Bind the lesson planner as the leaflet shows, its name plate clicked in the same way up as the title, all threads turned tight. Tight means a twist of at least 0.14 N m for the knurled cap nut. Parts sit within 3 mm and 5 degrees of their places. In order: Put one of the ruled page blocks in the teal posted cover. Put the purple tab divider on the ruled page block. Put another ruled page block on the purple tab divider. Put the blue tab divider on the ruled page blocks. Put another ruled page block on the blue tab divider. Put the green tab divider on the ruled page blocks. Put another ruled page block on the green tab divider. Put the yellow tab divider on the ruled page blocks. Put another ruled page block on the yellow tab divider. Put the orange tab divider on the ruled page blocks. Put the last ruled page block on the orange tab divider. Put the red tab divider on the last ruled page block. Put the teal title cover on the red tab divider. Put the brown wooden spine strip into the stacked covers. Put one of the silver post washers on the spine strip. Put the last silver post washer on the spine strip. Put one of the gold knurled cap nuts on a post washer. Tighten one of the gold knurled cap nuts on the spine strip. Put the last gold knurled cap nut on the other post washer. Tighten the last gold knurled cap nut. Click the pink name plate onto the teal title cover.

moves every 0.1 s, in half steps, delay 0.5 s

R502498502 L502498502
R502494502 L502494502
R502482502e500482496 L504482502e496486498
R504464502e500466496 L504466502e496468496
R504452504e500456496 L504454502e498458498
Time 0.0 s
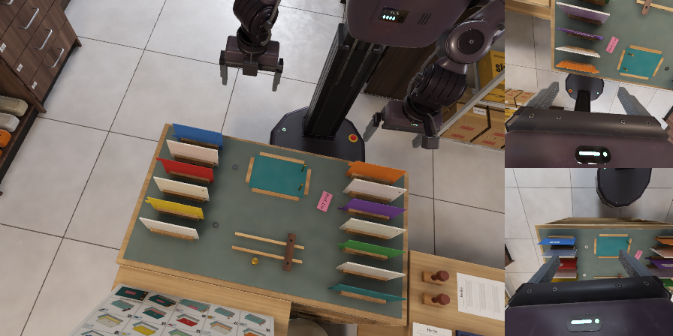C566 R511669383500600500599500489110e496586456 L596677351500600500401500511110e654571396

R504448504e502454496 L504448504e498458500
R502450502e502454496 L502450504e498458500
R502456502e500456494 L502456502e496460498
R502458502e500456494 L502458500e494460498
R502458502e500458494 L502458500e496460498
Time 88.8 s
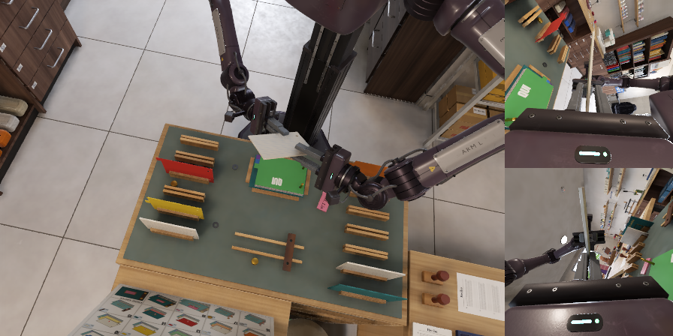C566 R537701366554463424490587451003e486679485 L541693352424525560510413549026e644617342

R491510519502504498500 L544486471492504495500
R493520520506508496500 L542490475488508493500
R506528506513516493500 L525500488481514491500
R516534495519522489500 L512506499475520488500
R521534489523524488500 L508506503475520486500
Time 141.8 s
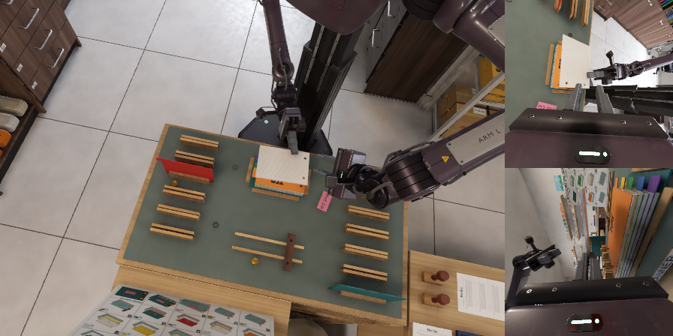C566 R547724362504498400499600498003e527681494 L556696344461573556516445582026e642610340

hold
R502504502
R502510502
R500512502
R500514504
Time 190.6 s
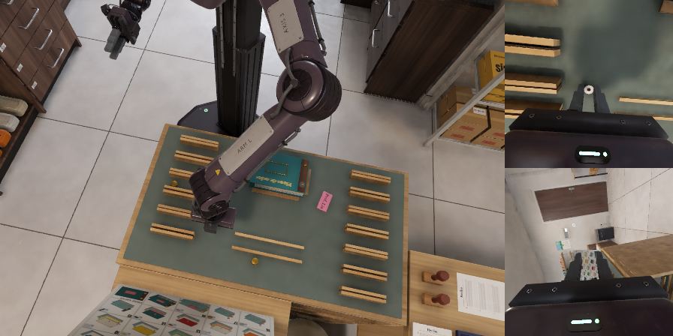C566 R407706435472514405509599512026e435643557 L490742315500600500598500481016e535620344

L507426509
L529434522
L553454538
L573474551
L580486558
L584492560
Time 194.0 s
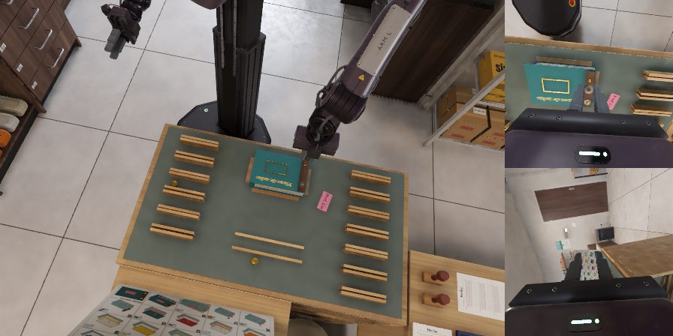C566 R407706435472514405509599512026e435643557 L555720359500600500598500481016e591606405

L500512502e500510498
L498510504
hold
hold
hold
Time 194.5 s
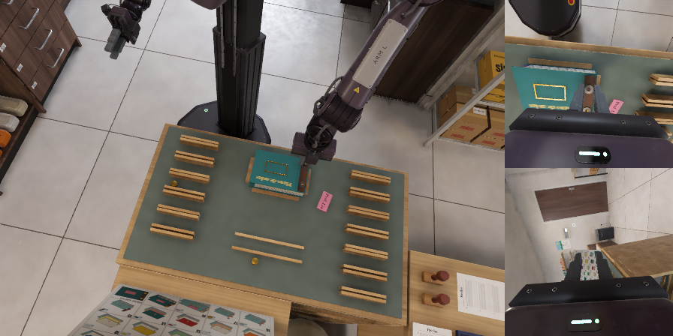C566 R407706435472514405509599512026e435643557 L556729359500600500598500481016e590607400

L498502502
L500506502500500500512
L500506500
hold
hold
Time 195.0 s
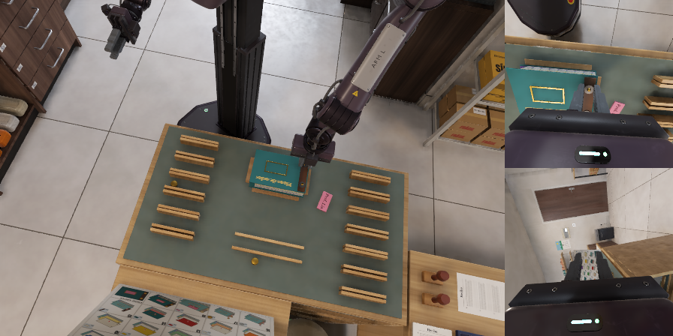C566 R407706435472514405509599512026e435643557 L556731359500600500598500481016e590609399

L498496500
L498482502
L494468504
L472464500
L448468494
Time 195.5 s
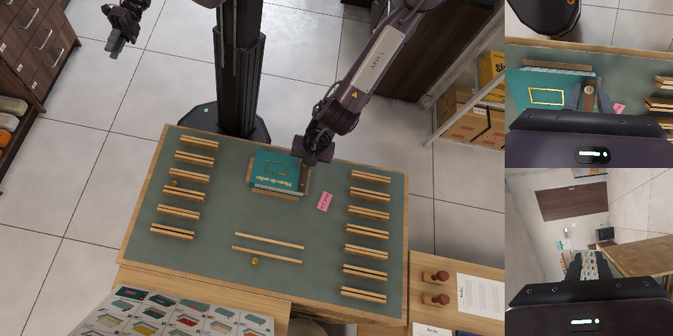C566 R407706435472514405509599512026e435643557 L556732359500600500598500481028e590609398

L423482489e489516457
L405494485500500500505e481522432
L401500485e466512409
L399502487e453504396
L399502489
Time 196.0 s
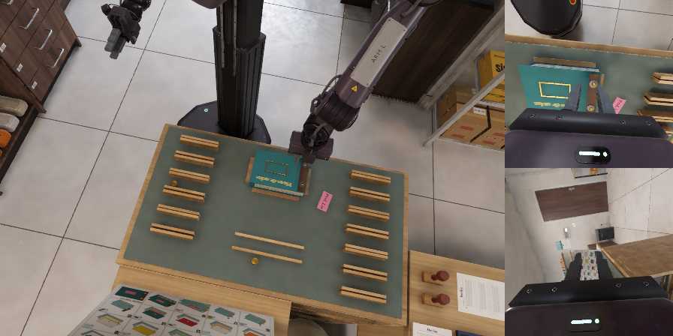C566 R407706435472514405509599512026e435643557 L550725358500600500598500481028e590608399

L401502489
L401502487
L401500487
L401500489
L401502489
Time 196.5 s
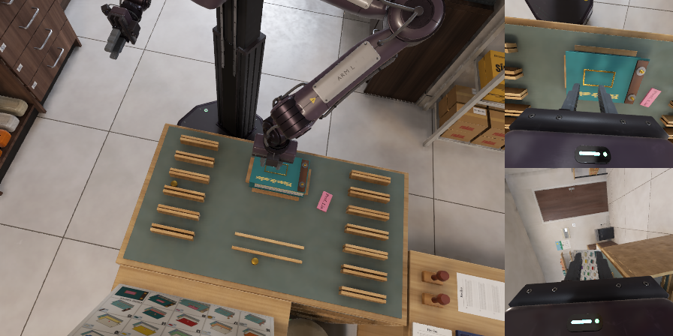C566 R407706435472514405509599512026e435643557 L526725355500600500598500481033e583611380

L401502489
L401500489
L401500489e401502459
L403500487e400506469
L405500487e407506477
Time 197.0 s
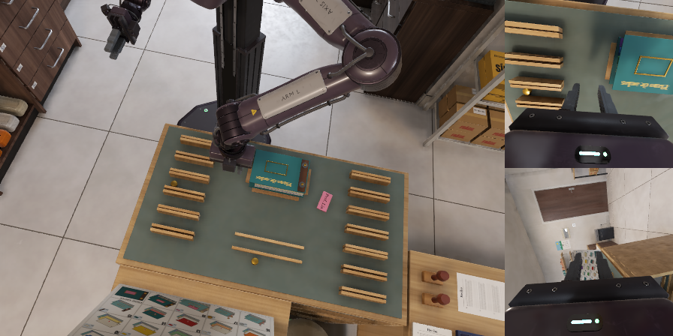C566 R407706435472514405509599512026e435643557 L498726351500600500598500481033e562613356

L410502492500502500500e411512486
L428498491e430510493
L456498495e458504497
L480498499
hold
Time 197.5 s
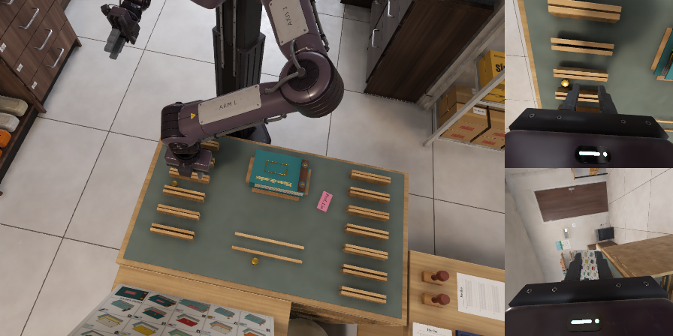C566 R407707435472514405510599512026e435643557 L468727347500600500598500481033e530616343

L502498500
hold
hold
hold
hold
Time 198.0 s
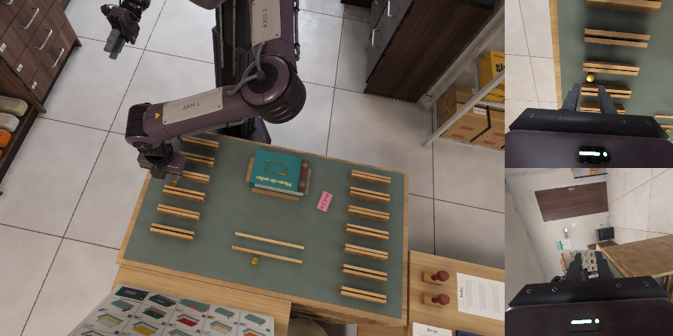C566 R407707435472514405510599512026e435643557 L457727345500600500598500480033e519617342

L504500500
hold
hold
L502498502
hold
L502504502
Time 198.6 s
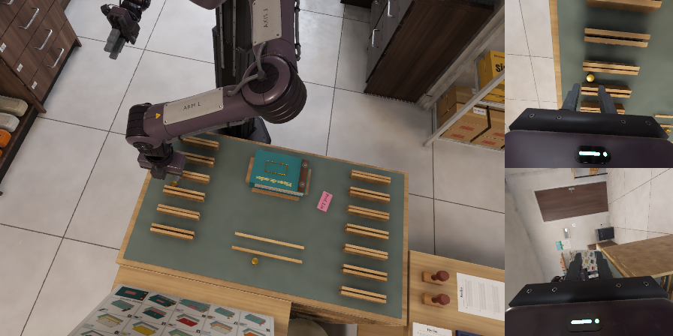C566 R407707435472514405510599512026e435643557 L457727345500600500598500480033e519617342

L502516502
L504534502
L504548502
L502548502
L502540502
L502530502
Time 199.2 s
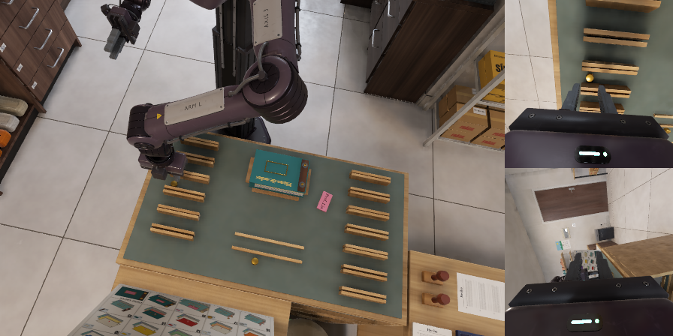C566 R407707435472514405509599512026e435643557 L457728345500600500598500480033e519618342

L502520502
L502510502
hold
L500498500500500500466
hold
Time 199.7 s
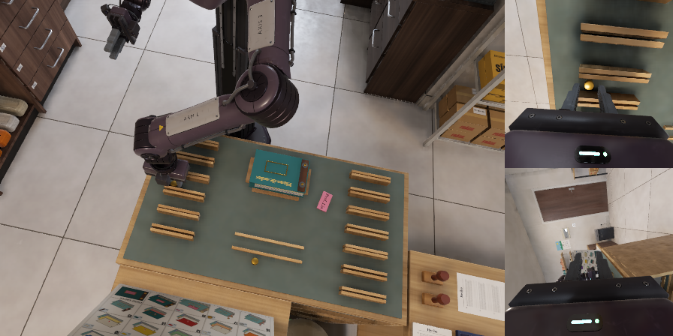C566 R407707435472514405510599512026e435643557 L458740345500600500598500480033e516624343

hold
L502498502
hold
hold
L502490502
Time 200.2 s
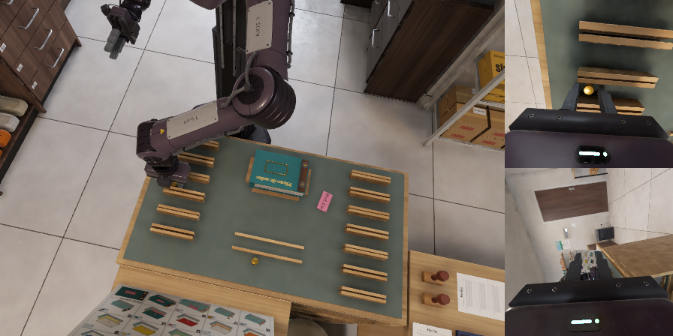C566 R407706435472514405509599512026e435643557 L458742345500600500598500480033e515625343

L500472502
L502448500500498502500
L508426501500494500500
L528430502500476500500e544462497
L560454502500446500500
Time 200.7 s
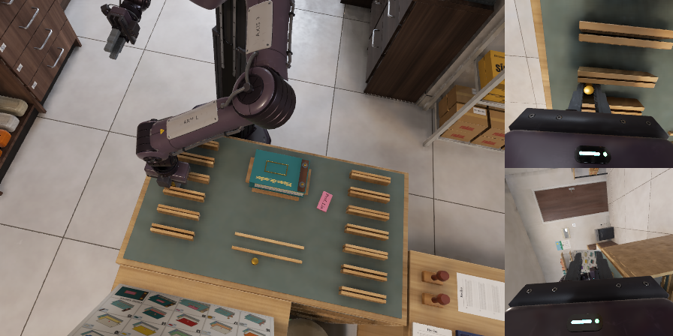C566 R407707435472514405509599512026e435643557 L458741345500600500598500480019e516625343

L584476500502426500500
L592488500502418500500
L592494500500416498500
L592496498500416498500
L592494500500416500500
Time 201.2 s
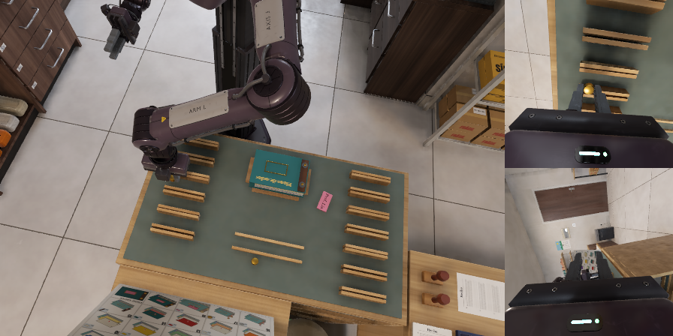C566 R407707435472514405510599512026e435643557 L460728345499600500599500488019e523618342

L590494500500416500500
L590494502500416500500
L590494500500416500500
L592494500500416500500
L592494500500416500500
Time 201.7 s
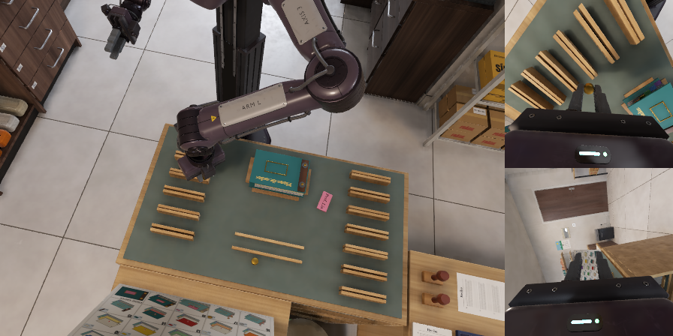C566 R407706435472514405509599512026e435643557 L487724344500600500575500567019e553616351

L590494502502416500500
L590492500502416498500e552486566
L590492500500416498500e547490567
L590494502500416500500e541490567
L590494502500416500500e534490563
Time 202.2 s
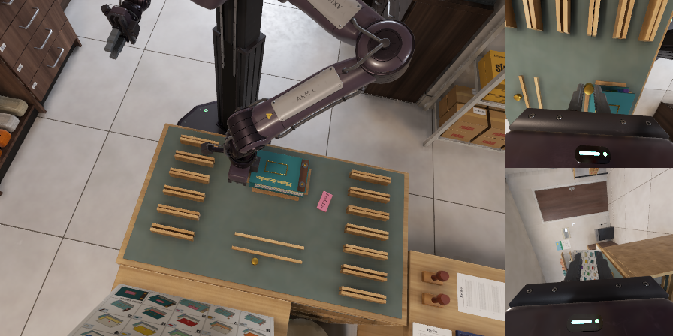C566 R407706435472514405509599512026e435643557 L512722344499600500503500600019e573611366

L588494500500418500500e528492560
L574494499500430498500e521494550
L552496502500450498500
L530498502500472500500
L512498501500488500500
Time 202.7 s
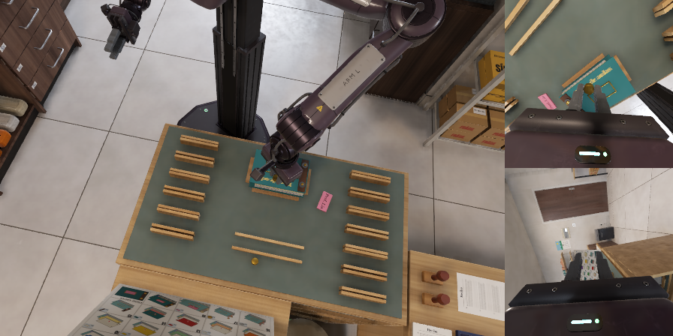C566 R407706435472514405509599512026e435643557 L537721344500600500430499571019e585608384

hold
hold
hold
hold
hold
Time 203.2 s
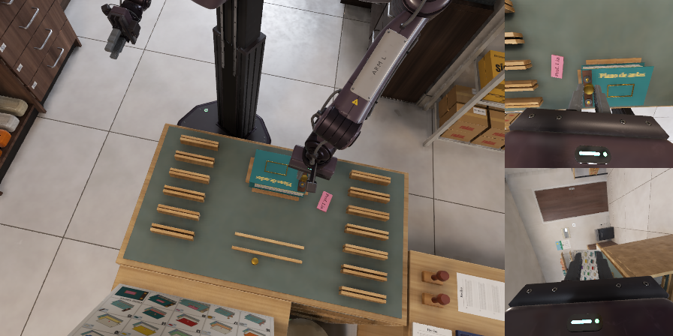C566 R407706435472514405509599512026e435643557 L553720343500600500405499530019e588607392

L496498504
hold
hold
hold
L500510500498500500500
L500522500
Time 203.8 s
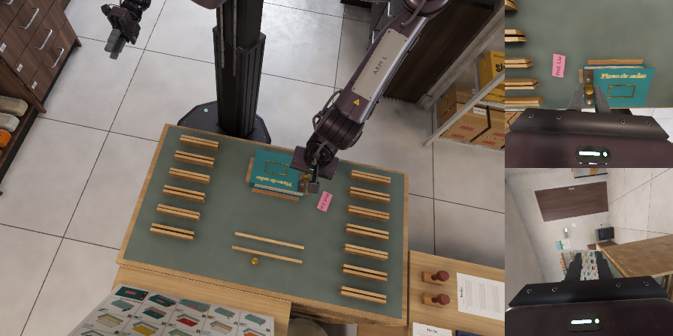C566 R407706435472514405509599512026e435643557 L553720343500600501404500529019e588607392

L500530502
L500530502
L500524502
L498514502
L498510502
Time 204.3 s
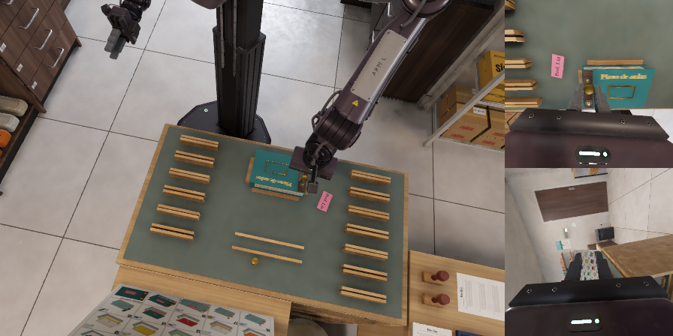C566 R407706435472514405509599512026e435643557 L552723343500600500404500529019e587608390

L500508502
hold
L498502502
hold
hold
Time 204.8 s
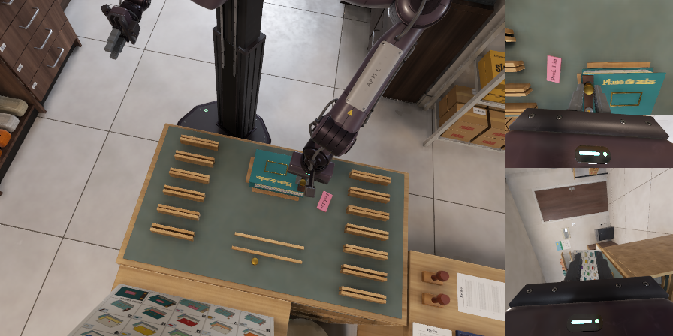C566 R407706435472514405509599512026e435643557 L553729343500600500404500529019e586608387

hold
L498502502500508500500
L498502502500546500500
L498502502500588500500e497494492
L498502502500606500500
L498502502500608500500
L498502502500610500500e497496492
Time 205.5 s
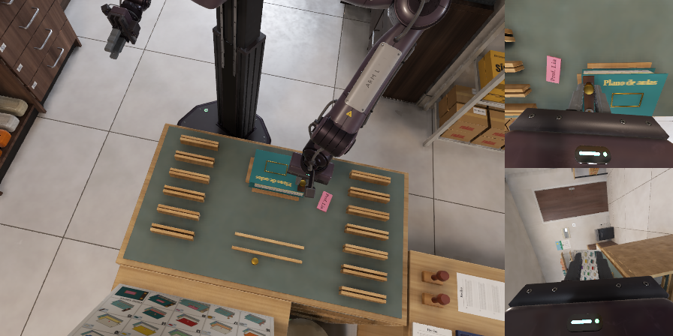C566 R407706435472514405509599512026e435643557 L553729343500600500405500530019e586608386

L498502504500610500500
L498502504500610500500
L498502504500612500500
L498502504500610500500e496494494
L498502504500610500500
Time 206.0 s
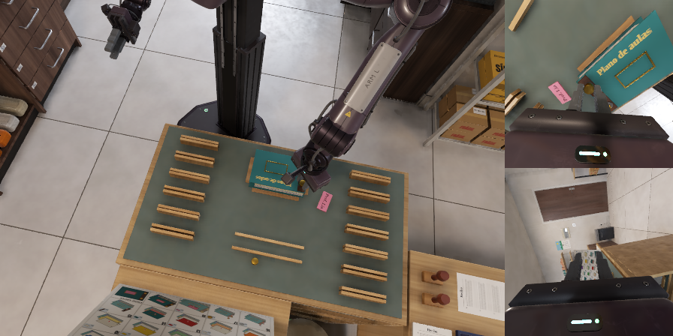C566 R407706435472514405509599512026e435643557 L553729343500600500469500595019e585606384

L498502504498610500500
L498502504500610500500
L498502504500610500500e496498494
L498502504500610500500
L500502504500610500500
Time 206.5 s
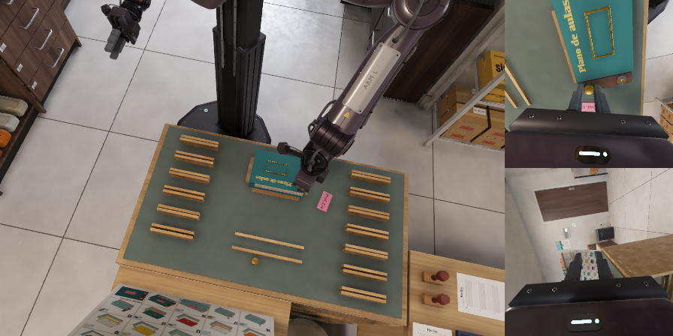C566 R407707435472514405509599512026e435643557 L553729343500600500557500582019e584604382

L500502504500610500500
L500502504500610500500e496498494
L500502504500610500500
L500502504500612500500
L500502504500610500500
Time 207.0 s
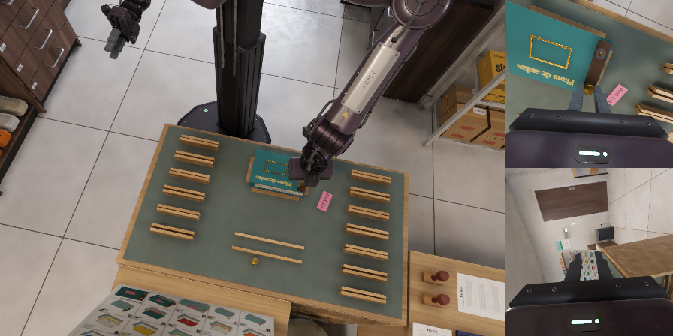C566 R407706435472514405509599512026e435643557 L552729343500600500600500493019e583602381

L500502504500610498500e496500494
L500502504500602498500
L500502504500564500500
L500502504500524500500
hold
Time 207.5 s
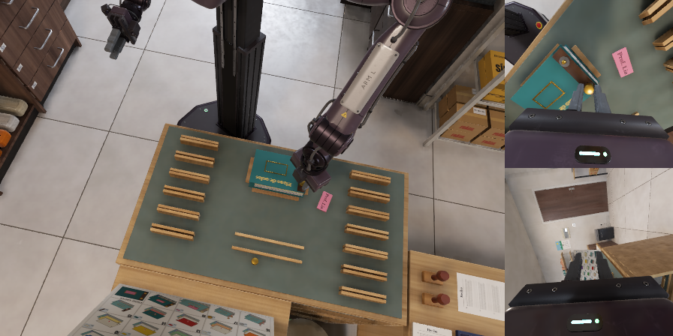C566 R407706435472514405509599512026e435643557 L552730343499600500536500407019e581600379

hold
L500502504500500500511
hold
hold
hold
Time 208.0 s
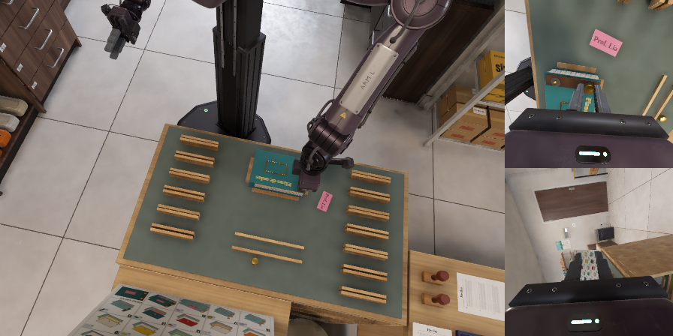C566 R407706435472514405509599512026e435643557 L552730343500600500487500401019e581600378

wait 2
L500498502500476500500
L500498502500434500500
L500498502500404500500e505506508
L500498502500396500500
L498498502500394500500
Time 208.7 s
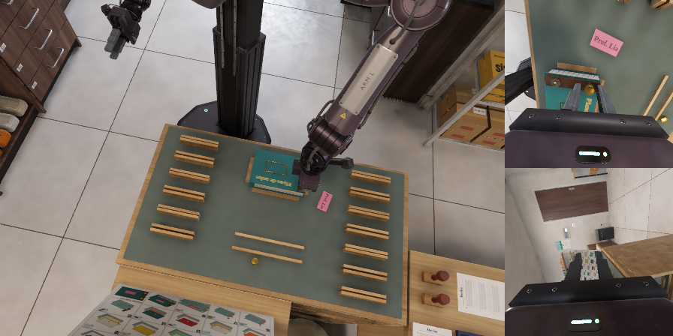C566 R407706435472514405509599512026e435643557 L552730343500600500487500401030e581600378

L500498502500394500500
L500498502500394500500
L498498502500394500500e507508511
L498498502500394500500
L498498500500396500500
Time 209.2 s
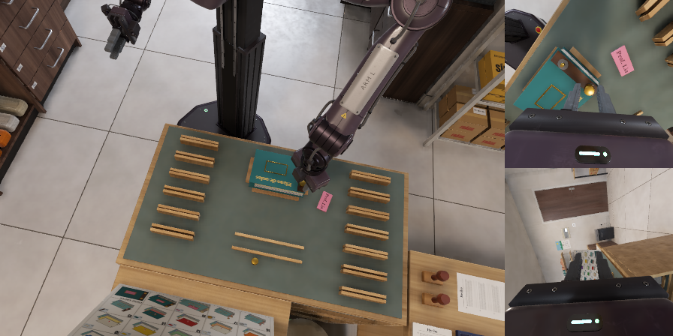C566 R407706435472514405509599512026e435643557 L552730343500600500556500417030e581601379

L500498502500396498500
L500498502500394500500
L498500504500394500500e505508508
L498498502500394500500
L500498502500394500500
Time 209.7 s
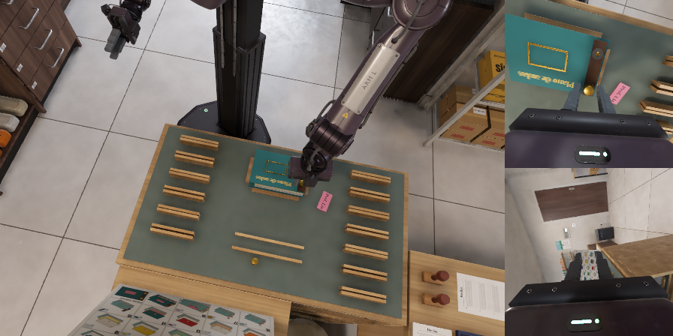C566 R407706435472514405509599512026e435643557 L552730343499600500599501513030e583603381

L500498504500396500500e505508508
L498498502500396500500
L498498502500394500500
L500500502502394500500e504510506
L500498502500394500500
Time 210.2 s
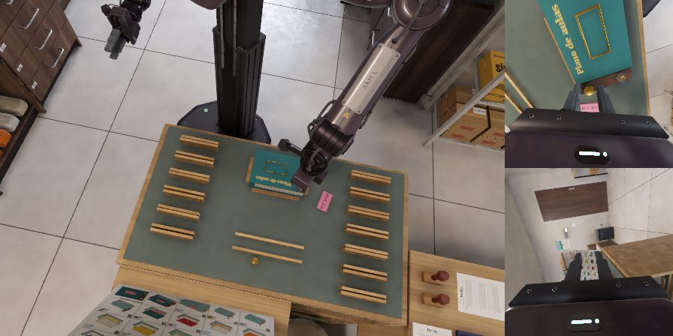C566 R407706435472514405509599512026e435643557 L552730343500600500551500586030e583604382

L500498502500396500500
L498498502500396500500e505512508
L498498502500394500500
L498498502500394500500
L500500504500394500500e503510510
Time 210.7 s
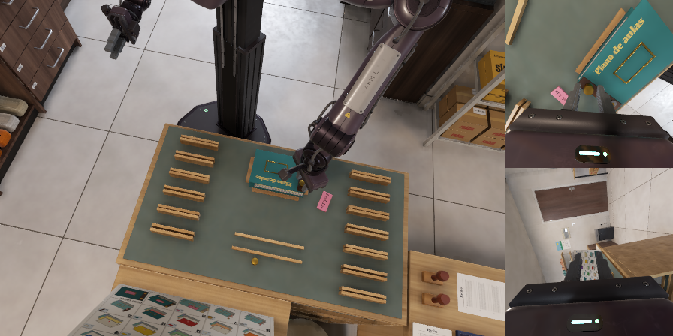C566 R407706435472514405509599512026e435643557 L552730343500600500454500589030e584606384

L500498502500394500500
L498498502500420500500
L498498502500462500500
hold
hold
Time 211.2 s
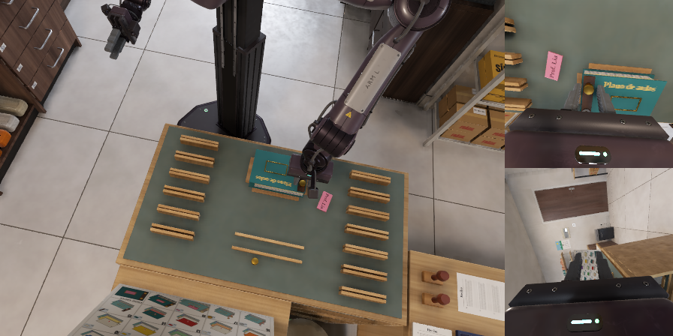C566 R407706435472514405509599512026e435643557 L552730343500600500400500499030e586610387

L500498502500500500470
hold
hold
hold
hold
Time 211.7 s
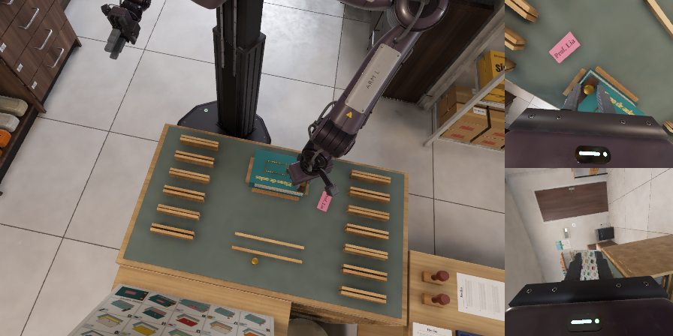C566 R407706435472514405509599512026e435643557 L552730343500600500407500463030e586610387

hold
L500500502500526500500e500504502
L500500502500568500500
L500500502500598500500
L500500502500608500500
L498500502500608500500e497490492
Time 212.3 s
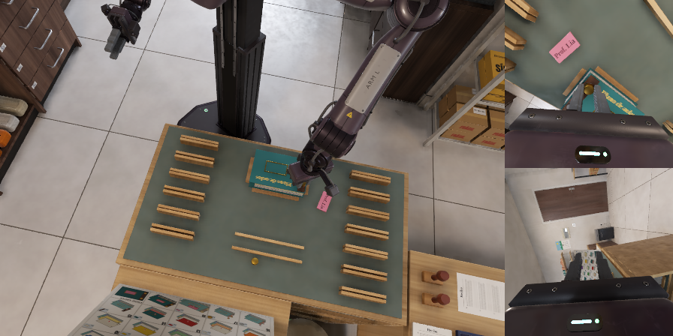C566 R407706435472514405509599512026e435643557 L552730343500600500407500463018e586610387

L498500502500606500500
L498500502500608500500
L498500502500608500500
L498500502500608500500e498494496
L498498504500608500500
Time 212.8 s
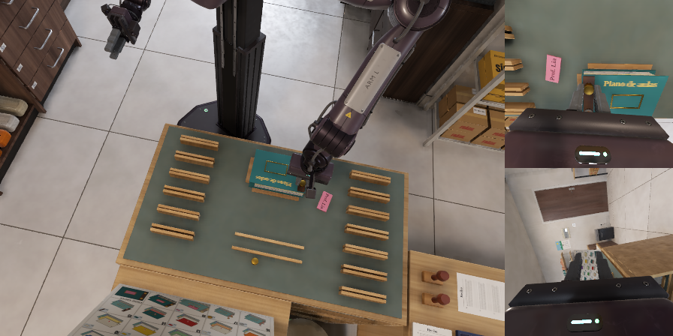C566 R407706435472514405509599512026e435643557 L553730343500600500411500545018e585608385

L498498504500608500500
L498500504500608500500
L498500504500608500500e498496496
L498500504500608500500
L498500504500608500500
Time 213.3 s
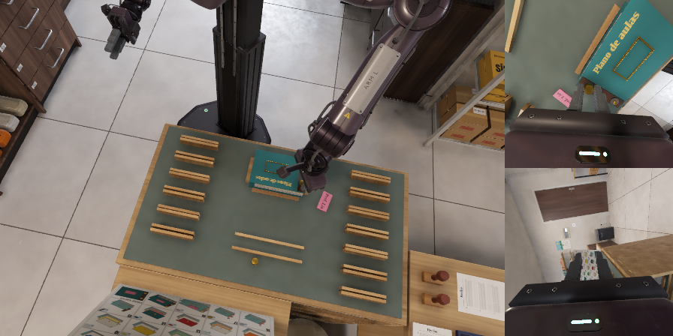C566 R407706435472514405509599512026e435643557 L553730343500600500482500598018e584606383

L498498504500608500500
L498498504500608500500
L498500504500608500500e500496500
L500500504500608500500
L500498504500608500500
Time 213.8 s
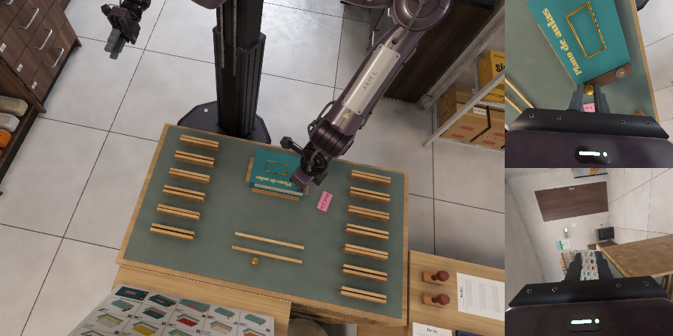C566 R407706435472514405509599512026e435643557 L553730343500600500581500558018e583604381

L500500504500608500500
L500500504500606500500
L500498504500608500500e500498500
L500498504500608500500
L500498504500608500500
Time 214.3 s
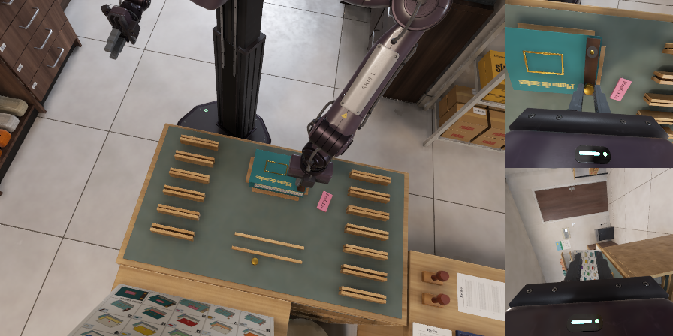C566 R407706435472514405509599512026e435643557 L552730343500600500592500460018e582602380

L500498504500608500500
L500498504500582500500
L500498504500540500500
hold
hold
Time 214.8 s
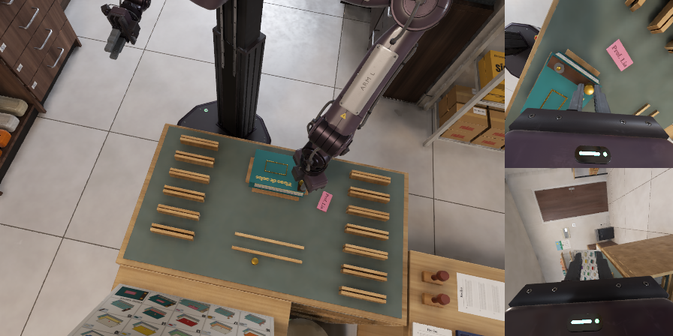C566 R407706435472514405509599512026e435643557 L552730343500600500514500401018e581601378

L500498502500498500512
hold
hold
hold
L500498502
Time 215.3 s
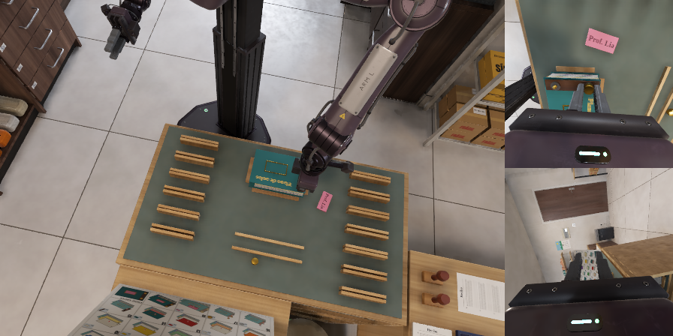C566 R407706435472514405509599512026e435643557 L552730343500600500476500403018e580600378

hold
L500498502500492500500
L500498502500454500500
L500498502500414500500e504508504
L500498502500396500500
L498498502500394500500
L498500502500394500500
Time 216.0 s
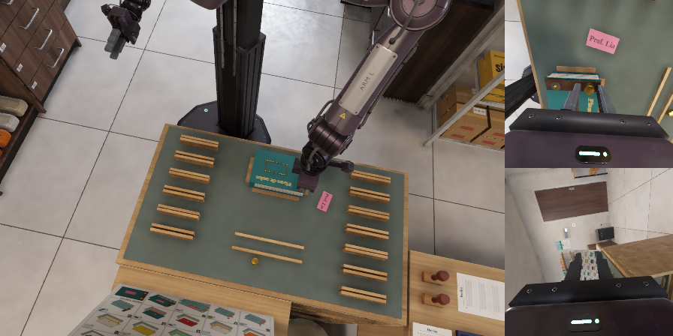C566 R407706435472514405509599512026e435643557 L552730343500600500477500403030e580600378

L498500502500392500500e507508511
L500498502500392500500
L500496502500392500500
L500498504500392498500
L498500502500392498500
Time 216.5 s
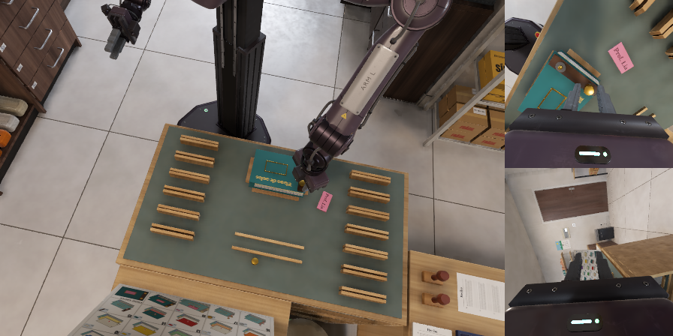C566 R407706435472514405509599512026e435643557 L552730343499600500557500418030e581601378

L498498502500394500500e505508508
L500498502500392500500
L498498502500392500500
L500498502500392500500
L500498502500392500500e505510508
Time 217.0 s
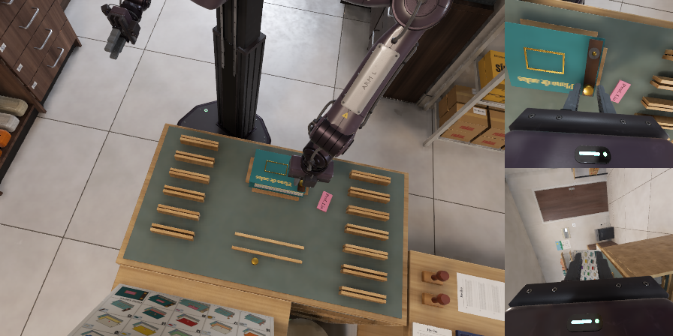C566 R407706435472514405509599512026e435643557 L553730343500600500600500507030e582603380

L498498502500392500500
L498498502500392500500
L500500504500392500500e505512508
L500498502500394500500
L498498502500394500500
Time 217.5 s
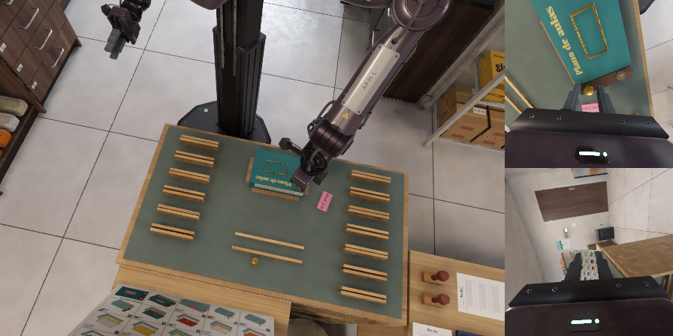C566 R407706435472514405509599512026e435643557 L553730343500600500555500583030e583604381

L500498502500392500500
L498498502500392500500e505512508
L498498502500392500500
L498498502500394500500
L500498502500392500500e505510510
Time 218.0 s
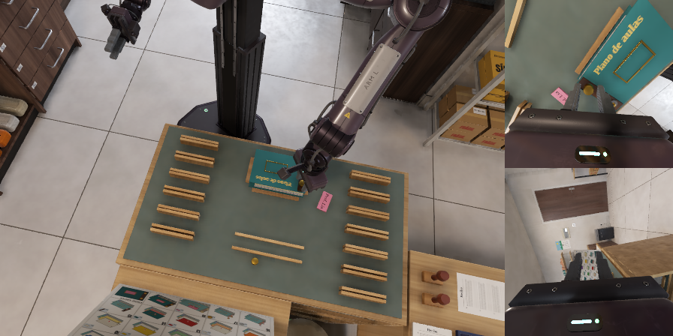C566 R407706435472514405509599512026e435643557 L553730343500600500448500586030e585607384

L500498502500400500500
L500498502500438500500
L500500504500478500500
hold
L498498502500500500470
